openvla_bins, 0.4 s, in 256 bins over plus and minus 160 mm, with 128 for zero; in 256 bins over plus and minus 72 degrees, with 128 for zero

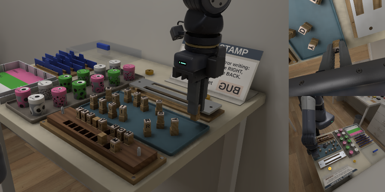R 107 22 629, -1 91 41, 70 -29 65, 12. Base. Camera 333, 1 -91 -41

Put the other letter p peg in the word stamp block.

100 111 111 128 127 128 21 128 128 128
